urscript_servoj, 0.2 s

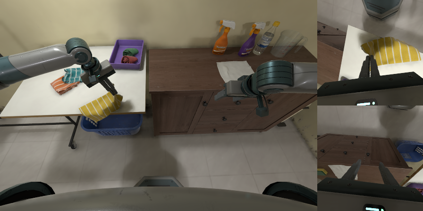R joints 92 65 -106 142 55 -77 -95, 497 -298 949, 42 0 -91, 4 100 1, 70. L joints 73 51 -83 112 78 -76 -88, 577 226 895, 11 -18 -98, -50 84 -21, 4. Torso joints 731. Base. Head 0 56. Camera 127 -1 1443, 56 0 -83, 0 -100 0
servoj([1.6132, 1.1273, -1.8493, 2.4718, 0.9541, -1.3381, -1.6596]) # right
rq_move(116) # right
servoj([1.2746, 0.8914, -1.4406, 1.9613, 1.3550, -1.3296, -1.5420]) # left
rq_move(247) # left
set_torso([0.731])
set_base([0.000, 0.000, 0.0000])
set_head([0.0004, 0.9774])

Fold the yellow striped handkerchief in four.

servoj([1.2455, 1.0097, -1.3987, 2.0406, 1.3685, -1.2318, -1.5862]) # left
rq_move(244) # left
set_base([0.000, 0.000, -0.0001])
set_head([0.0029, 0.9746])
